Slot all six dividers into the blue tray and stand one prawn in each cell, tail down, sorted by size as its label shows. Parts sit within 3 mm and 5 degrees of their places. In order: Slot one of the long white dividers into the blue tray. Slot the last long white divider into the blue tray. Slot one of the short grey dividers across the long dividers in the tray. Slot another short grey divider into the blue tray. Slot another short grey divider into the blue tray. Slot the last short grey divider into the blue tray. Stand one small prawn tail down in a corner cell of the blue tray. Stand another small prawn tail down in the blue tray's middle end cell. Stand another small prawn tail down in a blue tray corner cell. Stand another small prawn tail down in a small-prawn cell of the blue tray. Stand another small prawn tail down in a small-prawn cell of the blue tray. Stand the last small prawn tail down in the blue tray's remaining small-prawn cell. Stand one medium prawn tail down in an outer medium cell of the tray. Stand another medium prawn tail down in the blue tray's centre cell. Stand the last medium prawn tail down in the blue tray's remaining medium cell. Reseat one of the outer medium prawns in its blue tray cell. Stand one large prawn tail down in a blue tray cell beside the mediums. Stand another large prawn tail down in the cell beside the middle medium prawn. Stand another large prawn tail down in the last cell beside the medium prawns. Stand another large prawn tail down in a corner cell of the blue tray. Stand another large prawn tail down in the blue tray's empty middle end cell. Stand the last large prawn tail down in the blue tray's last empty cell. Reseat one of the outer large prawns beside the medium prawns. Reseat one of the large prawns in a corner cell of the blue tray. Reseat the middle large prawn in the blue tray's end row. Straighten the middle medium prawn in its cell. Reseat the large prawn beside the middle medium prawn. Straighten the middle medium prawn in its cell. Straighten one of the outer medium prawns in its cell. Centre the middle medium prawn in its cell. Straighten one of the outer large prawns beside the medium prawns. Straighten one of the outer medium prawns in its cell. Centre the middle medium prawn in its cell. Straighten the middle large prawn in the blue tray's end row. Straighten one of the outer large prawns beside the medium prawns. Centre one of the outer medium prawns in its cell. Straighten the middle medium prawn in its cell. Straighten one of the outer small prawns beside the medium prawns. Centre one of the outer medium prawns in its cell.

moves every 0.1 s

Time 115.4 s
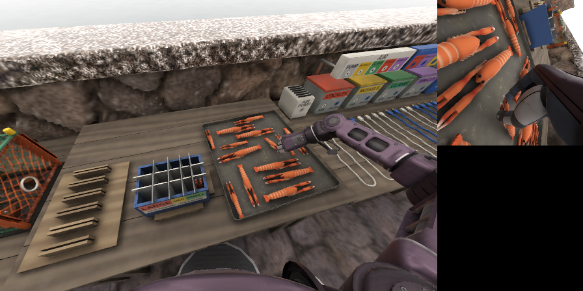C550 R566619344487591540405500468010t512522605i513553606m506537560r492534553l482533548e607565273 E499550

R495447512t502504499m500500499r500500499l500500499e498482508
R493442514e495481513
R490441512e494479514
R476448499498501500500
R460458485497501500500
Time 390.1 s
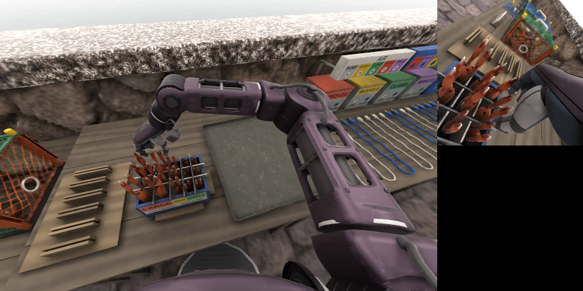C550 R454586313501600500401501490027t513512604i512567605m505537562r491534555l482533550e543546313 E499550

hold
R499499499
Rt500505500i501495500
hold
Rt499505500i500494500
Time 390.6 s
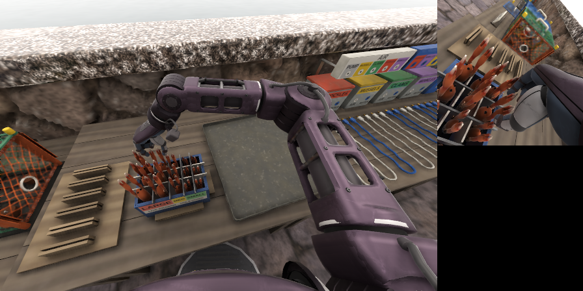C550 R454585313501600500401501490021t513516604i513563605m505537562r491534555l482533550e543546313 E499550

Rt500504500i500495500
Rt500504500i500495500
Rt500500499i500498500
Rt500505499i501494499m500500499l500500499
Rt500507499i501492498m500500497r500500498l500500498
hold
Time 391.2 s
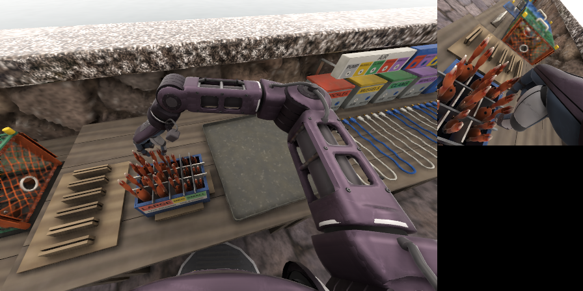C550 R454585313501600500401501490018t513517604i513559605m505537560r491534554l482533549e543546313 E499550

Rt500508499m500500497r500500498l501500498
Rt501509499m500500497r500500498l501500498
Rr500500498
Ri501492499m500500497r500500498l500500498
hold
R499498499t500507498r500500498l500501498
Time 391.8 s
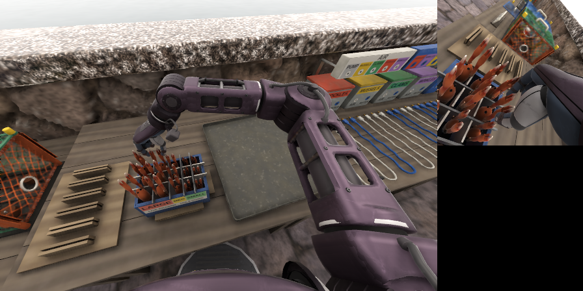C550 R454585313501600500401501490017t513518605i513559606m505537555r492534551l482533546e543546313 E499550

R497494500
R496487500500502500500
R496477500500506500500
R497468500500511500500m500501499r500501499l500501499
R498462499500516500500
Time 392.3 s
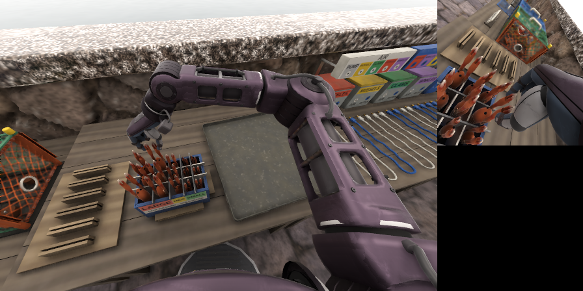C550 R453577314501600500400501498017t513518604i513559606m505537555r492534549l482534544e542541312 E499550

R499460499501518500500
R499460498501518500500
R499465498500516500500e500469492
R499474499500512500500
R500485499500507500500
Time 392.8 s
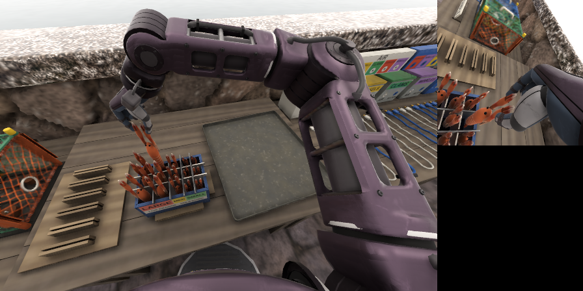C550 R453560314500600500403500525018t513518604i513559606m505538554r492535548l482535543e542527309 E499550

hold
hold
R499499500
hold
hold
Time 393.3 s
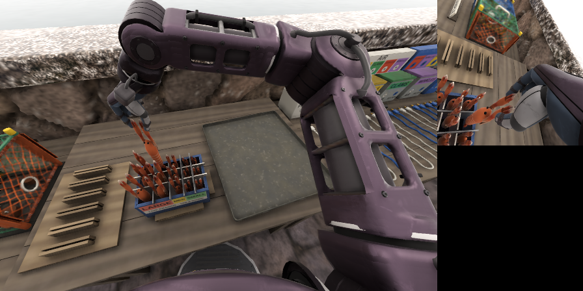C550 R453559314500600500404500528018t513518604i513559606m505538554r492535548l482535543e542526309 E499550

R499506498
R500514499
R500525500499500501500
R500533501
R500539500499500502500
